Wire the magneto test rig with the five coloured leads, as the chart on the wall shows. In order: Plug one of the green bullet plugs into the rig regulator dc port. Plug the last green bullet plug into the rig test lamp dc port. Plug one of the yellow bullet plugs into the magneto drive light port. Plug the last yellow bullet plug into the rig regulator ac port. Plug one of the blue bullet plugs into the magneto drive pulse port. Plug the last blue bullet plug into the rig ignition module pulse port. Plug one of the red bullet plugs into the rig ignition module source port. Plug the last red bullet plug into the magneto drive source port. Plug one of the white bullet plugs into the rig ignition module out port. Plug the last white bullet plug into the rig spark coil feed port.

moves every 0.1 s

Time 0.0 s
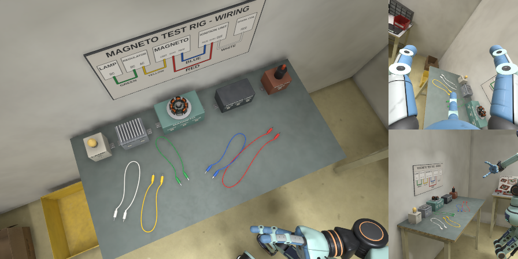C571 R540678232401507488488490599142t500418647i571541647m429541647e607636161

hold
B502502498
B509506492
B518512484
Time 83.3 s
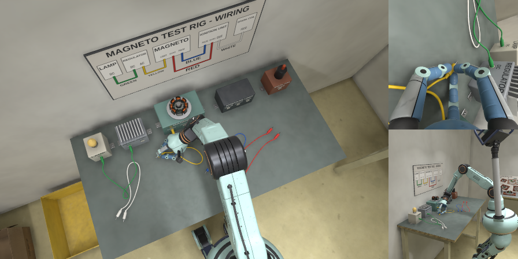C571 R462791320432568471433459561008t500488646i508505644m488508646e519678290

R502474499500504500500i501500500m502496499
R504475499499510499500
R506481499499516499500
R506486499499519500500m502497499
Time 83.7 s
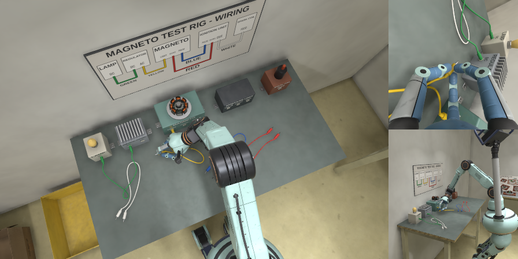C571 R464782320429568484445460573009t500487646i509505644m487507646e521668283

R505489499500519500500
R505490500500518499500
R505490500499519499500
R505490500499520499500
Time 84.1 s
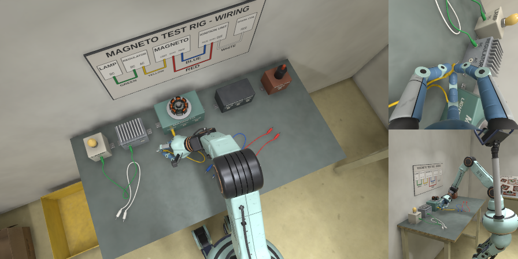C571 R466777320427569504468461586009t500487646i509505644m487507646e523660276

R505491500500519499500
R505491500500519499500
R506491500499519499500
R506491501499519500500
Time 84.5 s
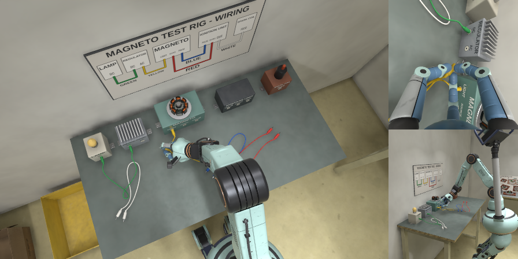C571 R469773321432569524494462592009t500487646i509505644m487507646e524653268

R505491502499519500500
R505491503500519499500
R505491502500519499500
R505492502499519500500
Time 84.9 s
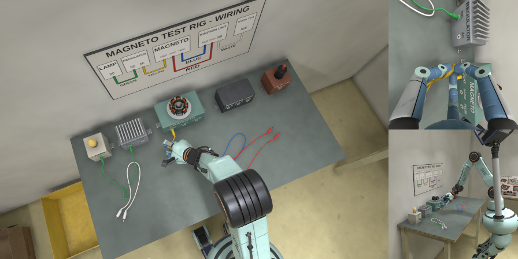C571 R471769323442570542520463591009t500487646i509505644m487507646e523648261

R504492504499519500500
R504492505500520500500
R505492505500520500500
R505492506499520500500
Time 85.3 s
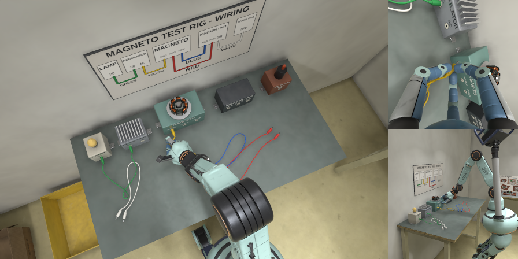C571 R473766325454570555543463583009t500487646i509505644m487507646e522645255

R503492508499519500500
R502494510499519500500
R502495514500517500500
R500498517500511500500
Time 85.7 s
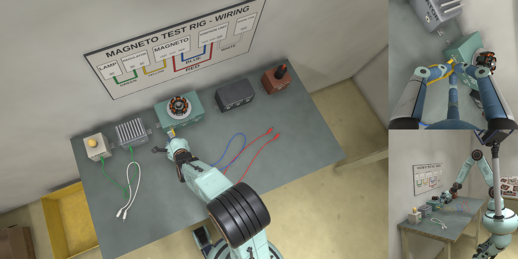C571 R474763330471570565565465568009t500487646i509505644m487507646e520644253

R497500519500506500500
R498500513
hold
R500500500
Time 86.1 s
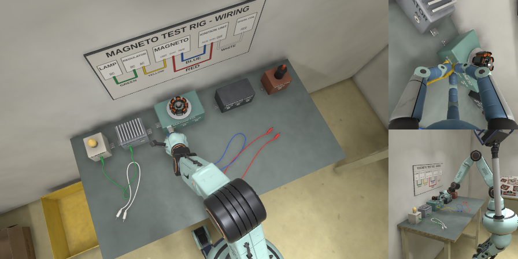C571 R474763335473571566567465565009t500487646i509505644m487507646e518646255

hold
R500501501
R498501507
R495500514
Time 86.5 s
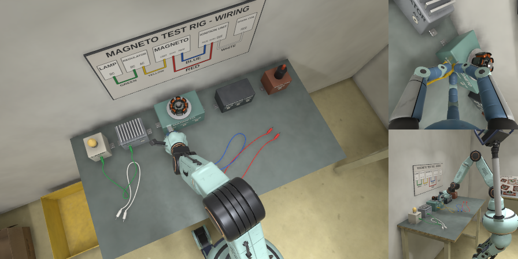C571 R473763337473571566567465565009t500487646i509505644m487507646e518646256

R493501517
R493503517
R494506515
R496507511
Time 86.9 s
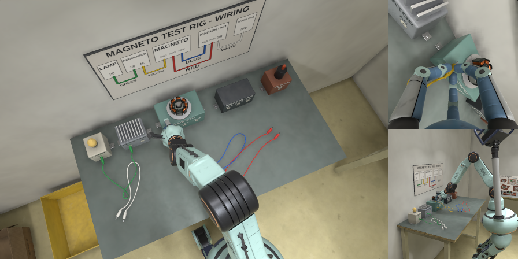C571 R470765344473571565567465565009t500487646i509505644m487507646e516649260

R498508506
R500507502m502498499
R500505500t500501500m501499500
R500504499t500499500i501501500m499500500
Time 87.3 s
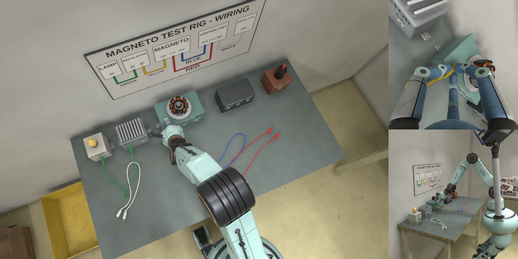C571 R470767344473570566567465565009t500488646i509505644m488508646e514651262

R501505499t500497500i502501500m497501500
R501506499
R501505498
R501505498
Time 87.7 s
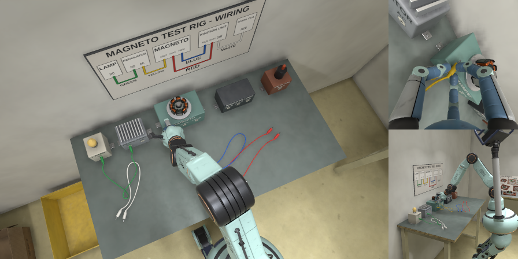C571 R470768344473570566567465565014t500486645i513507645m487509645e514652262

Ri498499499m497499501
R500503500
Ri495498499m499499501
Rm501500500
R500503500500500500500t500498501i501501501m501501500
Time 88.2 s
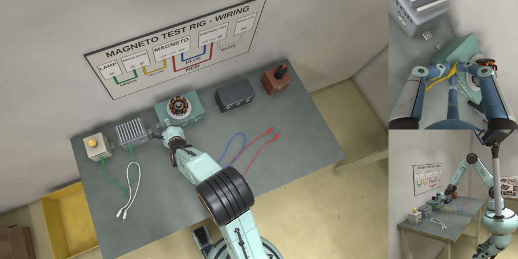C571 R471769344473570566567464565016t500485646i514507645m484508647e514652263

R501505501506500502500t500503499i497499499m506498497
R501506500512500504500i496498498m507497497
R499504500509500504500t500504498
hold
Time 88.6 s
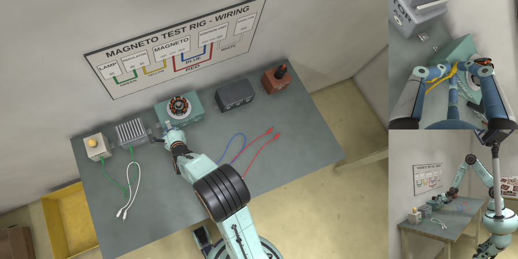C571 R471769343470560574569460561014t500486645i515508646m488507645e512654265

hold
Rt500503499i493497497m505498498
Ri492496496m506497497
Rt500505499i491495496m507496497
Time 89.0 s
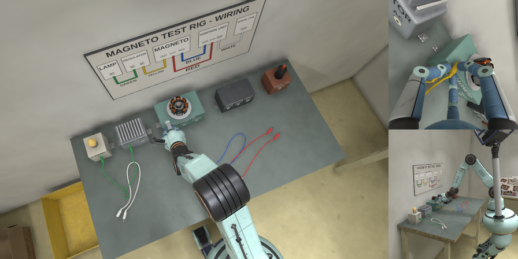C571 R471769343470560574569460560013t500487645i515508646m488506645e512654265

Rt500505498i490495495m508496496
Rt500506497i488494494m509496495
R499500502t500507496i487493493m509495495
R499498502m510495495
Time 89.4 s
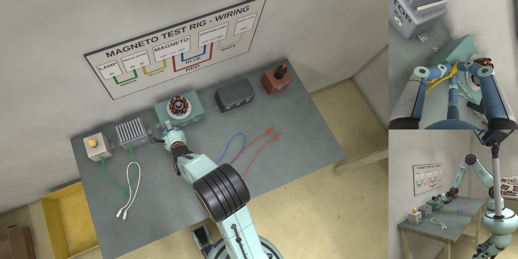C571 R471769343470560574569460561011t500488645i514508645m489506644e512654265

R500496496t500508496i486492492m511495494
R503496485
R500497471501500500500i491495495m510494494
R492498461504500501500
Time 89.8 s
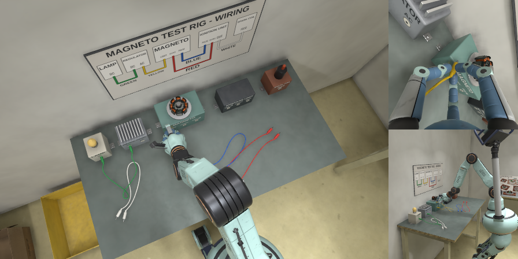C571 R471768337470560574569460560008t500488644i511506644m490506644e513651261

R482502460508500503500
R472508464511500504500t500508496i490494495m510493494
R465515472512500505500t500510494i488493493m512492492
R462522481513500505500t500512494i486492492m514491491
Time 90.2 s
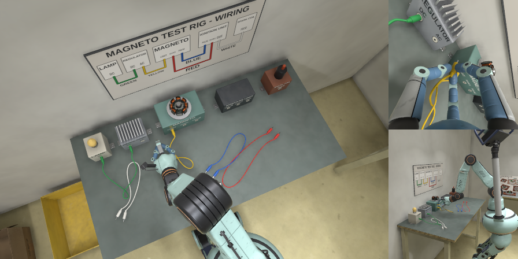C571 R460771322467547582571456554008t500488644i511506644m490506644e500657259

R464528491512500505500t500513493i486492491m515490490
R470532499510499504500
R480529505507499503500t500510495i488493493m513491492
R489522507504500502500t500512493i486492491m515490490
